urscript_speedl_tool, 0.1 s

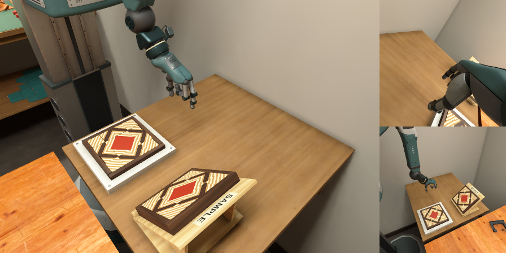R -24 438 612, 5 100 5, 72 0 -70, 47, tips 15 4 124, 15 89 125, 6 43 74. Base. Camera 575, 0 67 75, 100 0 0

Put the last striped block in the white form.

halt
